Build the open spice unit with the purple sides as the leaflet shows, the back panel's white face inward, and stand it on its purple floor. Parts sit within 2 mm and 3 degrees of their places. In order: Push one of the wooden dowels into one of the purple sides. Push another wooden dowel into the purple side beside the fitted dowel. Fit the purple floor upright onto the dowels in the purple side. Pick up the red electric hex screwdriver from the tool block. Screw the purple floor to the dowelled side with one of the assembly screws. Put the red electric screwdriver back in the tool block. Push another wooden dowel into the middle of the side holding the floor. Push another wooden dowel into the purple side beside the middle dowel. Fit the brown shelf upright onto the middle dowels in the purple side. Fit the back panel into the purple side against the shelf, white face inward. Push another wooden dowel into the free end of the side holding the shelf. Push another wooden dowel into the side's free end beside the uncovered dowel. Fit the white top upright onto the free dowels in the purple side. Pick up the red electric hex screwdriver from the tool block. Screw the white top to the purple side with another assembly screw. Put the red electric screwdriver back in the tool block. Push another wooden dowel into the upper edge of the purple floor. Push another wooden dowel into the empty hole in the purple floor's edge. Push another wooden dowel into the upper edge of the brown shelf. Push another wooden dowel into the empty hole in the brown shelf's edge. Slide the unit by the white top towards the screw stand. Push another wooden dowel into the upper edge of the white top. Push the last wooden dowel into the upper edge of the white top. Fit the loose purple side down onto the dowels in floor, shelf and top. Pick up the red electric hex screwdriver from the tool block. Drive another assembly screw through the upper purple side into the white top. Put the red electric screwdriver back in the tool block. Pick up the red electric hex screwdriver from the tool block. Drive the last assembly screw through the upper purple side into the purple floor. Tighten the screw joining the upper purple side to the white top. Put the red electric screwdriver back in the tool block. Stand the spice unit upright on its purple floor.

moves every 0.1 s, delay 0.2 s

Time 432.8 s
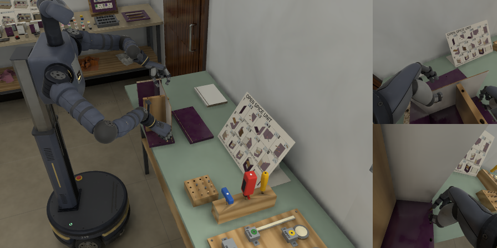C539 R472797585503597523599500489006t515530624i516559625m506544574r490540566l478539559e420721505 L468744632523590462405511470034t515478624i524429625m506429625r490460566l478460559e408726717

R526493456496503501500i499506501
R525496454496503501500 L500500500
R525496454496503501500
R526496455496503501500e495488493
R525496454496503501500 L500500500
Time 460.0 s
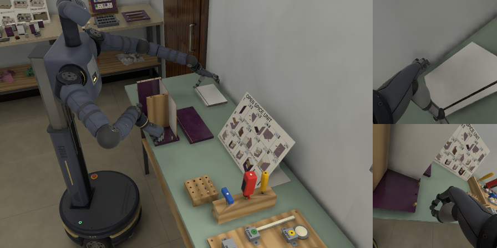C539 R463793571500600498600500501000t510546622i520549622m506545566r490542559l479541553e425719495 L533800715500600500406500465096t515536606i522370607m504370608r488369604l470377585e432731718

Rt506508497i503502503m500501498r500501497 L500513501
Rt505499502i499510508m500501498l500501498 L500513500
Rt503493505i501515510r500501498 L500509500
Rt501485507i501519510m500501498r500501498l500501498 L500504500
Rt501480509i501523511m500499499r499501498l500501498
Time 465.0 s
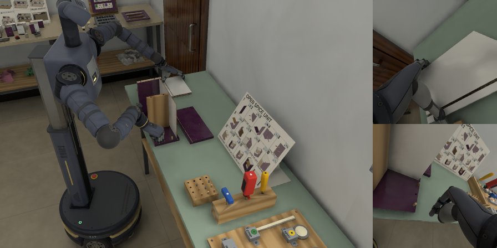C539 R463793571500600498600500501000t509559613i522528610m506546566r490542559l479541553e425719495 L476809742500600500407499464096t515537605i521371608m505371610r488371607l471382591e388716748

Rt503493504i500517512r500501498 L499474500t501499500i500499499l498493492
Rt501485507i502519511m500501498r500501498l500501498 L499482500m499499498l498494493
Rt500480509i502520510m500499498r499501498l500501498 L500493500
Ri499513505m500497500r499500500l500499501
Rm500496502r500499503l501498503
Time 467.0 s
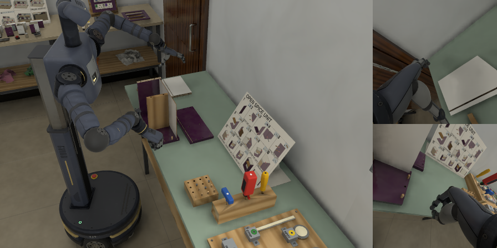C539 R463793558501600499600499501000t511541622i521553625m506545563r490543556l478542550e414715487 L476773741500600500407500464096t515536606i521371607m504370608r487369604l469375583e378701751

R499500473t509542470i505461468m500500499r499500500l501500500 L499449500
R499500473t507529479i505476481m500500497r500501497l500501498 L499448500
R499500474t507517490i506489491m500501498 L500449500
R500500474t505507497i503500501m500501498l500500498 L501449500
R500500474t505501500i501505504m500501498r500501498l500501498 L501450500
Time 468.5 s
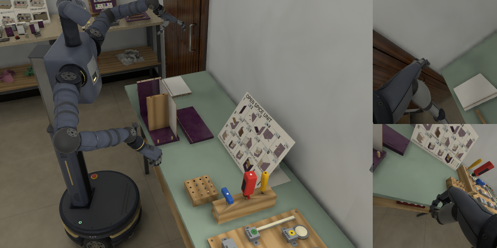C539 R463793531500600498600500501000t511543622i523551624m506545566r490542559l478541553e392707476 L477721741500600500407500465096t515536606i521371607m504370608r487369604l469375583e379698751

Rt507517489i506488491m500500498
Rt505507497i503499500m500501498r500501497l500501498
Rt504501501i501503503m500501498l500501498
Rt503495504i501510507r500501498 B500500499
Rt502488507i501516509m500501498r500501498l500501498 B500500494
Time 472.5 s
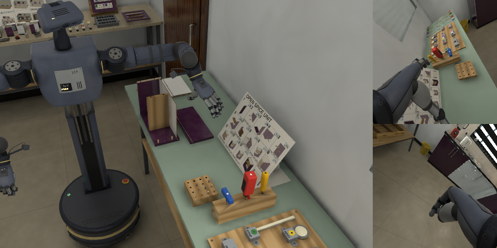C539 R315793487498600499535500406000t509558615i521531612m506545566r490542559l479541553e238707537 L517721545500600501436500577096t515536606i521371607m504370608r487369604l469375583e492698642

Rt504494503i501514509r500501498l500501498 B443500501
Rt502485507i501518510m500501498r500501498 B438500501
Rt500481509i502519509m500499499r500501498l500501499 B434500500
Ri499513505m500497500r500500501l501499501 B432500500
Rm500496502r500499503l501499503 B432500500
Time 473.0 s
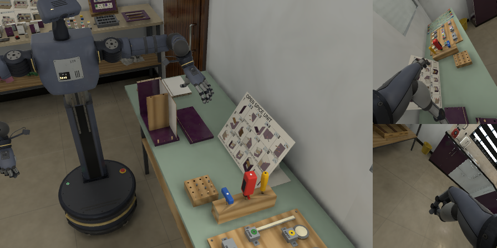C539 R305793515499600499535500406000t512555616i522541620m506548563r490543555l478542550e229707563 L507721573500600500436500576096t515536606i521371607m504370608r487369604l469375583e483698669

Ri500503501m500497503r500498504l501498504 B433500500
Rt503516493i502485493m500498504r500498504l501499504 B435500499
R500500499t506534480i505466479r500499502l500499502 L500501499 B439500499
Rt509542469i504461469m500500499r500500499l500500499 B445500500
Rt507527480i505477483m500500497r500501497 B453500500
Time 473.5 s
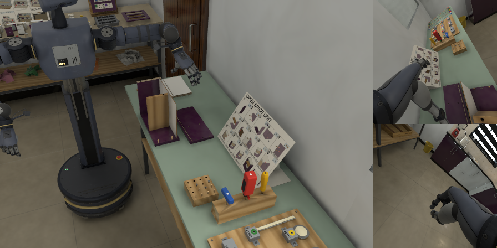C539 R294793547499600499535499406000t512541623i521554625m506545565r490542558l478541553e217707598 L496720605500600500436500576096t515536606i521371607m504370608r487369604l469375583e471698703

Rt506515491i506489492m500501498l500501498 B461500500
Rt505507498i503499500m500501498r500501497l500501498 B470500500
Rt504501501i501503503l500501498 B480500500
Rt503495504i502510506m501501498r499501498l500501498 B491500500
Rt502488507i501515508m501501498r499501498l500501498 B498500502
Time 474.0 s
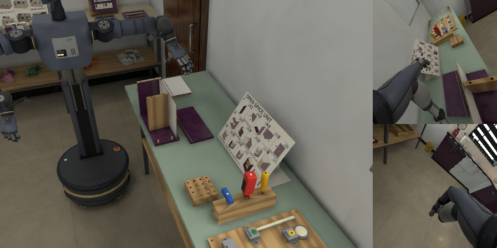C539 R284793573499600499535499406000t510559614i521532613m506547565r490542557l478541552e209707621 L487720631501600500436501576096t515536606i521371607m504370608r487369604l469375583e463698726

Rt502482509i501519508m500500498 B500500509
Rm500497500r500500501l501500501 B500500518
Rt501490504m500496502r500499504l501499503 B500500528
R501498502m500496504r500499505l501498504 L501499504 B500500536
Rt502512494i501489495m500498504r500499504l501498504 L501500503500499500500 B500500544
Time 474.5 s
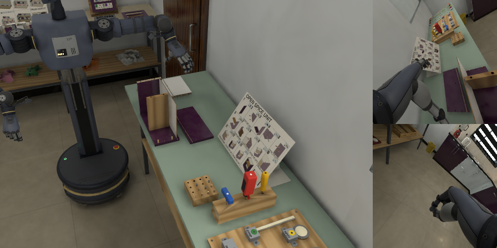C539 R287793573499600499538500407000t509546622i521549622m506548563r490543554l478542549e210707620 L488721637500600500434500575096t515536606i521371607m504370608r487369604l469375583e462698731

Rt506532482i505470483l501499502 B500500552
R501501499t509543468i506460469m500500499r500500499l501500500 B500500559
Rt508530479i506472479m500500497r500501497l500501498 B500500565
Rt507517490i506489491m500501497 L500499502 B500500570
Rt505506498i503503502m500501498r500501497l500501498 B500500574
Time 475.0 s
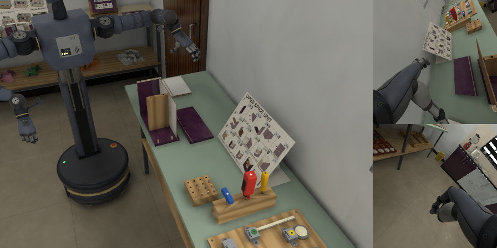C539 R311793569499600499553500415000t509557616i520534615m506545567r490542559l479540554e227707601 L497721667500600501421500561096t515536606i521371607m504370608r487369604l469375583e455698755

Rt504499501i501510506m500501498l500501498 B500500578
Rt503492504i501514508r500501498 L500500500 B500500580
R501500500t502484508i501519510m500501498r500501498l500501498 B500500582
Rt500482508i501518508m500499499 B500500583
Rt500487506i499511505m501497500r500499502l501499501 B500500583
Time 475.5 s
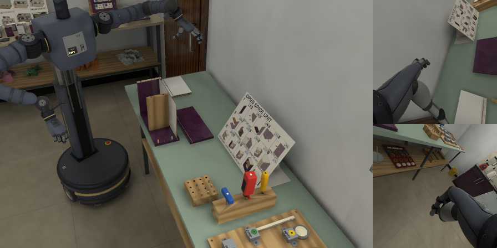C539 R349793571499600499575500433000t511558615i520537616m506548564r490543555l478542551e259707578 L500721717500600500407500537096t515536606i521371607m504370608r487369604l469375583e435698789

Rm501496502r500498504l501498503 B500500581
Rt501499500i500499500m500497503r500498505l501498504 B500500579
R499500500t504522489i504478489m500498504l501499503 B500500576
Rt507539475i507463474m500500502r500500501 B500500571
Rt509541470i511462469m500500498r500501498l500501499 B500500565
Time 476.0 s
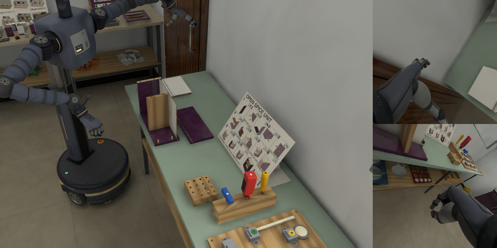C539 R388793584500600498591500459000t511541623i521553624m507545565r490542558l478541552e300707564 L488721769500600500400500507096t515536606i521371607m504370608r487369604l469375583e404698819

Rt509527482i509478483l500501498 B500500560
Rt506510495i503501502m500501498r500501497 B500500553
R499500499t504500501i498511510m500501498l500501498 L500500499 B500500546
Rt504494504i501516512r499501498l500501498 B500500538
Rt502486507i501519511m500501498r499501498 B500500530
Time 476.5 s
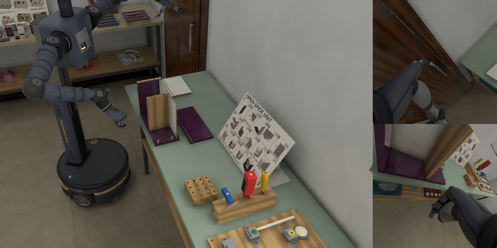C539 R414793603500600498598500482000t509560613i522526609m506547565r490542557l478541552e334707562 L467721806500600500401500483096t515536606i521371607m504370608r487369604l469375583e374698834

Rt501480509i501523511m500500498r499501498l500501498 L501499499 B500500520
Rm500497500r500501500l500500501 L501499498 B500500511
R499500499m500496501r500499503l501499502
Rt501500500i500499499m500496503r500498504l501498504
Rt503523489i503477488m500498503r500498504
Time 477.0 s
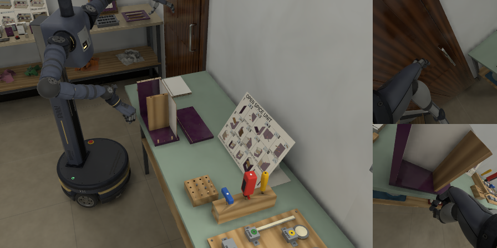C539 R423793612500600498600500492000t510544621i522551624m506548563r490544555l478543550e348707564 L457721820500600500404500474096t515536606i521371607m504370608r487369604l469375583e361698839

Rt507539475i506462473m500499502r500499501 L500500500
Rt509539472i510463470m500500498r500501498l500501499
Rt509523485i508482487l500501498
Rt505508496i503503504m500501498r500501497
Rt504500501i500514512m500501498l500501498
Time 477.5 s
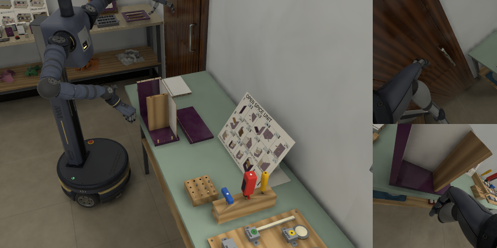C539 R423793612500600498600500492000t509559613i522528609m506546565r490542558l478541553e348707564 L457721820500600501404500474096t515536606i521371607m504370608r487369604l469375583e361698839

Rt503493503i501517511r500501498l500501498
Rt501485507i502519511m500501498r500501498l500501498
Rt500480508i502519509m500499498r500501498
Rt500490505i499508504m500497500r500500501l501499501
Rt501494503i499504502m500498499r499500500l501500501
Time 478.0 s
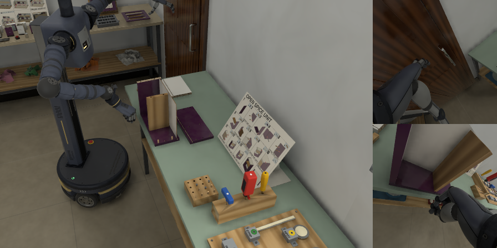C539 R423793612500600498600500492000t512554615i522542620m506548563r490543555l478543550e347707564 L457721820500600501404500474096t515536606i521371607m504370608r487369604l469375583e361698839

Rt503514495i500483491m500497501r500499502l501499502
Rt506530482i506469478m500498502r500499502l501499502
Rt507533478i510467474m500499500r500500501l500500501
Rt508523486i509479486m501501497r500501498l500501498
Rt504504498i501503503m501501498l500501498
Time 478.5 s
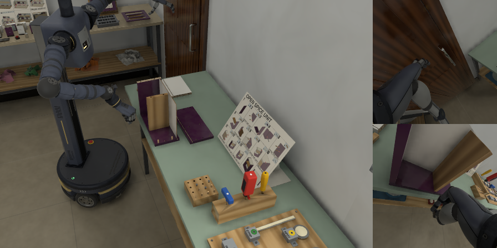C539 R423793612500600498600500492000t508547619i518545622m506545563r490543556l478542551e347707564 L457721820500600501404500474096t515536606i521371607m504370608r487369604l469375583e361698839

Rt503495504i502514510m501501498l500501498
Rt502488506i501519511m500501498r500501498l500501498
Rt501481509i501523512
Rm500498501r500500501l501499502
Ri499509503m500497504r500499504l501498504
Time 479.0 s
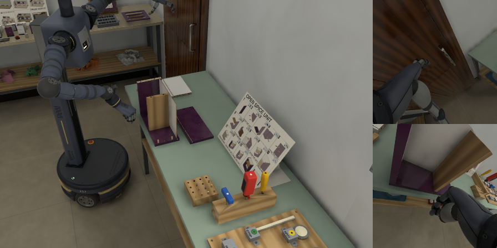C539 R423793612500600498600500492000t510557614i519535615m507547562r490543554l478543549e347707564 L457721820500600501404500473096t515536606i521371607m504370608r487369604l469375583e361698839

Rt502509497i501489495m500497506r500498505l501498505
Rt505531484i504469481
Rt509543470i506459467m500500501r500500501l501500501
Rt508531478i506472478m500500497r500501498l500501498
Rt507516491i505491494m500501498
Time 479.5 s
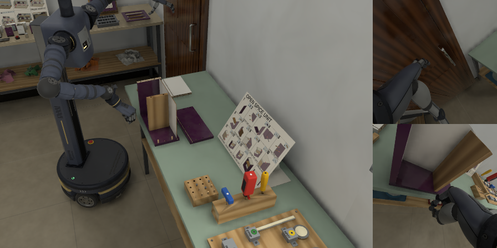C539 R423793612500600498600500492000t511550619i521543621m507544566r490542558l478541553e348707564 L457721820500600501404500473096t515536606i521371607m504370608r487369604l469375583e361698839

Rt505505498i502505504m500501498r499501498
Rt504499502i501510508m500501498r499501498l500501498
Rt503492504i501514509r500501498 Lt509494504i500498499m500499500
Rt501484508i501519510m500501498r500501498l500501498 Lt538471511i502496498m500494501r500498500
Rt500482508i501518508m500498499l500500499 Lt562438503i504490493m500488500r498495499l498501501
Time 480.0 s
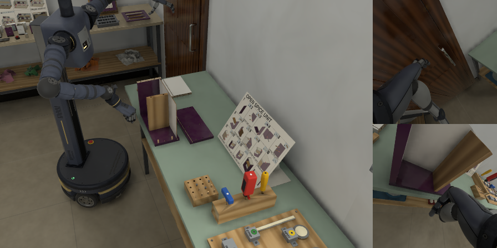C539 R423793612500600498600500492000t510559614i521531613m506548564r490543556l478542551e347707564 L457721820500600501404500473096t515536606i521371607m504370608r487369604l469375583e361698839

Rm500497501r500499502l501499502 Lt558409482i505491494m500483497r496489495l495501502
Rm500496503r500498504l501498504 Lt521398462i504491493m501486496r496490495l492502502
Rm500497504r500498504l501498504 Lt484417462m501490495r497494497l493502501
Rt501500500i499499500r500499503l501499503 Lt479454477
Rt502502500i499498500m500500502 Lt486484492i498505506m500501501r499501501
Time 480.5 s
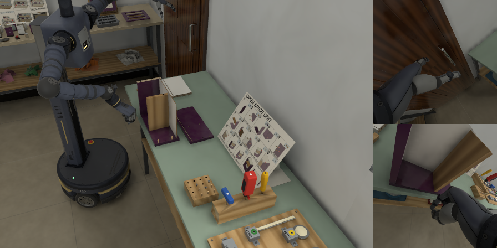C539 R423793612500600498600500492000t511541622i521554625m506545564r490543556l478542551e347707564 L457721820500600501404500473076t587446597i526359599m504351605r484359600l464376585e361698839

Ri499497499r500500501 Lt491505508i492529523m499528519r500514511l500503503
Rt502502500i499498499m500500501r500500501 Lt486521515i489561531m499580517r503557520l503529518
Lt475535513i493582521m501601480r506593493l512569510
Rt501502500i499498500l500499501 Lt466544499i498565506m502575455r507584460l516577479
Rt501502500 Lt472535493i501535497m502531459r507545452l512552461
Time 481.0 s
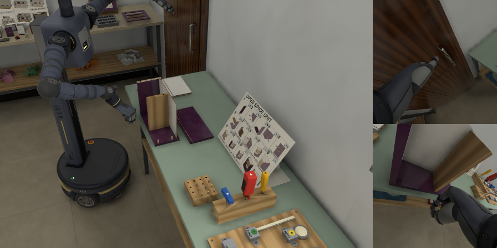C539 R423793612500600498600500492000t513541623i519552625m506544567r490542560l479541554e347707564 L457721820500600501404500473011t559408584i519384619m504380623r483376613l461385592e361698839

Lt481522493i500508498l507517464
Lt492508498i500503499m501502493
Rt501500500i501498499 Lt496501497i500502500r500500494l501500494
Rt505502500i500506501m500499503 Lt499501498
Rt529515494i499536503m499501523r500496508l501500502 Lt499501498i500501500
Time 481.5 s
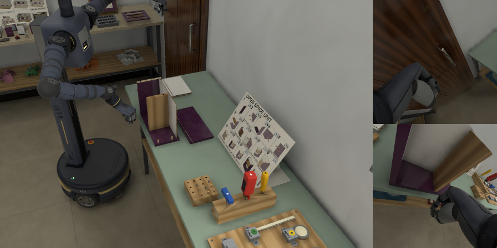C539 R423793612500600498600500492000t513542623i518552625m506544568r490542560l478540555e347707564 L457721820500600501404500473000t523455583i517450625m506456578r490460571l477461562e361698839

Rt544529482i503570490m497531553r498509542l501499518 Lt498501498
Rt542541468i508575477m497586547r493554559l492522545
Rt520545459i509554471m499605511r492600532l483565540
Rt502536465i506525480m501575486r494594497l478578515
Rt500520478i502508491m501529484l485555492
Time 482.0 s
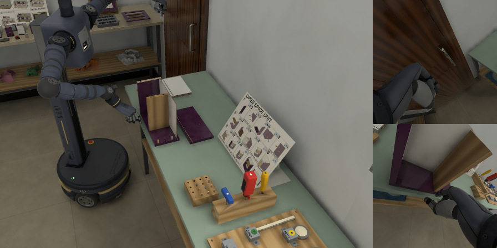C539 R423793612500600498600500492004t549560614i519603625m505555609r490540587l480538566e348707564 L457721820500600501404500473000t522456581i517453624m506457575r490460567l478461560e361698839

Rt497507493i498496504m500502499l496522488
Rt499492506i492471521m500472513r501489508l500502498
Rt491476514i490437528m500422506r503441519l505473511
Rt480463512i494419518m502406474r506405492l514435501
Rt467455501i499435504m502432455r507416459l518429473
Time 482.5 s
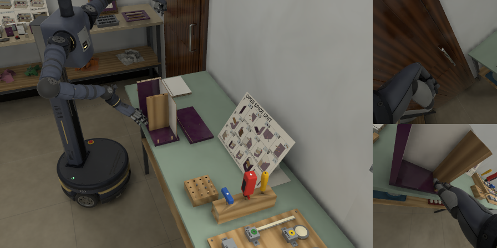C539 R423793612500600498600500492024t561601574i525638603m504644611r482642601l458615592e347707564 L457721820500600501404500474000t521456580i517453624m506457575r490460566l478461560e361698839

Rt472465494i500466496m502473461r502457452l511453457
Rt482480494m501495484r501490469l507486469
Rt491491496m501498493r501499491l503499489
R500499500i500498500m500500495r500500494l501500495
R501484503500499500500t498497498 L503505495499502499500
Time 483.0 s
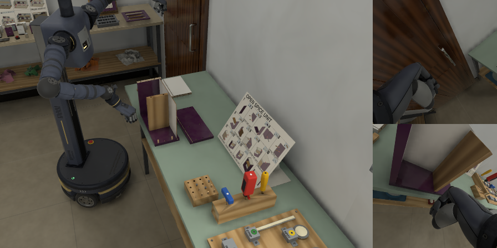C539 R423793612500600498600499492000t526548583i517550625m506543579r490540572l477538564e348707564 L457721820500600501404500473000t521456580i517453624m506457575r490460566l478461560e361698839

R502462507500498499500 L506512489498505498500
R502448509500497499500 L507517485498506498500
R502445510499496500500 L508517484497507498500
R502446510499496500500 L509518484497507498500
R503447510500497500500 L509518485497506497500
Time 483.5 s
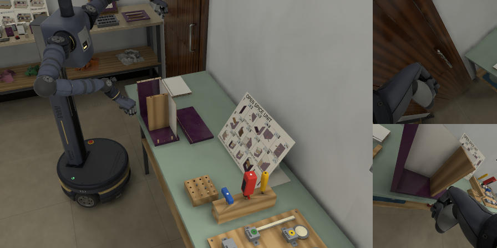C539 R424779614501600498600498494000t521544580i517548625m506543574r490540566l478538559e344704563 L459725816502600499402502479000t521456580i517453624m506457575r490460566l478461560e361699839

R503447510500497500500 L509517484498506497500
R502446510500497499500 L508517484498507497500
R503446510500496499500 L508518484497507498500
R503446511500496500500e511487502 L508518484497507498500
R505450517500494499500e519484504 L509517485497507497500
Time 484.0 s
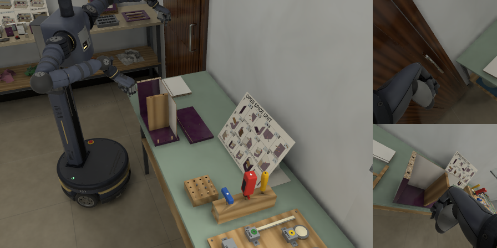C539 R425750620503600498600497501000t521544580i517548625m506543574r490540566l478538559e342700563 L464735807506600494401505491000t521456580i517453624m506457575r490460566l478461560e363701838

R507455525499492498500 L510518485497506497500
R510467536499488498500 L509517485497506497500
R512480546499485498500 L509517485498507498500
R514491551499483497500 L509518485498507498500
R514497553499482496500 L509518484497507498500
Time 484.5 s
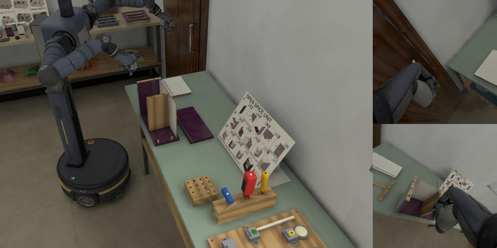C539 R428725631506600497599495515000t521544580i517548625m506543574r490540566l478538559e354692565 L469744798509599487401510503000t521456580i517453624m506457575r490460566l478461560e367704837

R514500553499482496500e542490519 L509518484497506497500
R514500553499482496500e542490523 L509517484497506497500
R514499552499482496500e541493526 L508517484497507497500
R513500552499482496500e539496528 L508518485498507498500
R514500553499482496500e537496529 L509518485498506498500
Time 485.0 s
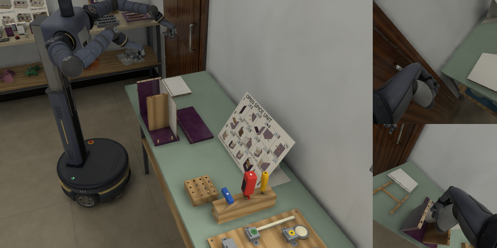C539 R436723660513599497588490546000t521544580i517548625m506543574r490540566l478538559e377686575 L474754789512598481402515515000t521456580i517453624m506457575r490460566l478461560e372710835

R514500553499482496500 L509517484497506497500
R514499552499482496500 L509517484497507497500
R513499552499482496500 L508518485497507498500
R513500552499482496500e528500537 L509517484497507498500
R514500552499483496500e526501539 L509517484498506497500
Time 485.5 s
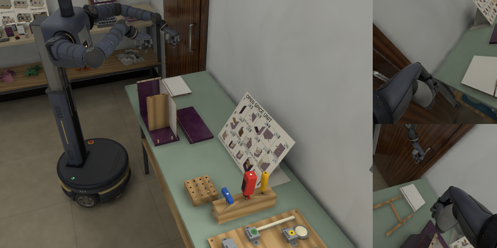C539 R443722689520598500567486573000t521544580i517548625m506543574r490540566l478538559e397684592 L479763781513596475406520527000t521456580i517453624m506457575r490460566l478461560e377717832

R514503551500483496500e523503539 L509518484498506497500
R514508550500483496500 L508518485497507497500
R512520544499485496500 L508517484497507497500
R510534536499487497500 L509517484498506498500
R507545524500491498500 L509517484498506498500
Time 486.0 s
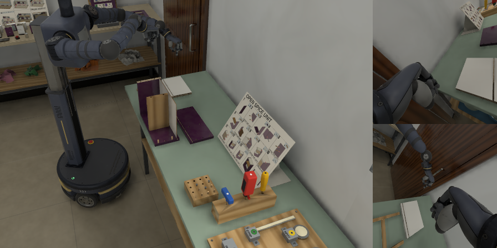C539 R451724717525597506539484591000t521544580i517548625m506543574r490540566l478538559e411686614 L484773772514594469411526537000t521456580i517453624m506457575r490460566l478461560e383726827

R504551514500495499500e506527513 L509517484497507498500
R503553509500496499500e504527509 L509517484497507497500
R502554509500496499500e502531509 L508517484498506497500e511516483
R502554509500497499500e501533510 L508517485498506498500e511514482
R502554509500497499500e500532512 L509518486498506498500e511515480
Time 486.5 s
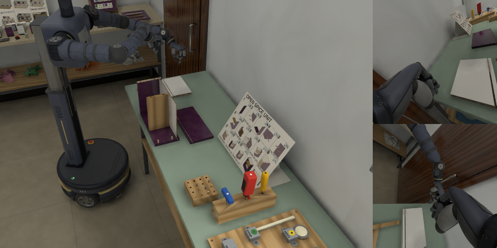C539 R454747730527596508523485596000t521544580i517548625m506543574r490540566l478538559e416699626 L489782764514592463417531547000t521456580i517453624m506457575r490460566l478461560e389736819

R503555509500497499500e499530514 L508518486498506498500
R503554509500497499500 L508517486498506498500
R502553509500497499500 L505516490498504498500
R502551508500497499500 L502514495
R501545506 L500514499
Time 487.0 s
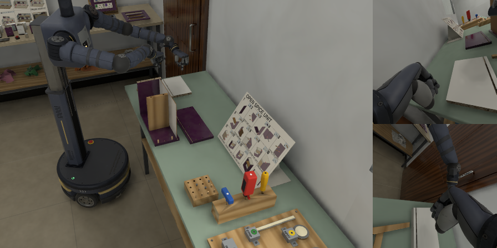C539 R455777736528595510517485597000t521544580i517548625m506543574r490540566l478538559e416716633 L493792756512590458424536554000t521456580i517453624m506457575r490460566l478461560e395744808

R500535503 L500513500
R500521501 L500509499500501500500
R500508499
hold
hold
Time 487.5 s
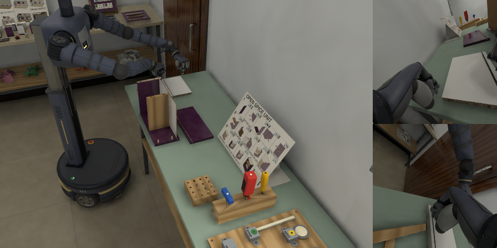C539 R456798738528595510515485598000t521544580i517548625m506543574r490540566l478538559e413728640 L494799754512589456426538555000t521456580i517453624m506457575r490460566l478461560e396748803

hold
hold
hold
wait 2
R501505502501499500500 L500505502500499500500
R501511504501498499500e500501507 L500511504
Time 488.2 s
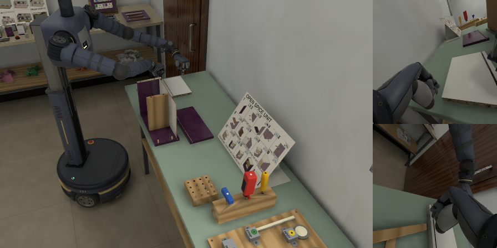C539 R456799738529595510515485598000t521544580i517548625m506543574r490540566l478538559e413729640 L494799754512589456426538556000t521456580i517453624m506457575r490460566l478461560e396748803

R500515503 L500515503500499500500
R500515501 L501515501
R499512500 L500512500
R501507499 L499508499
R502503500 L497503499
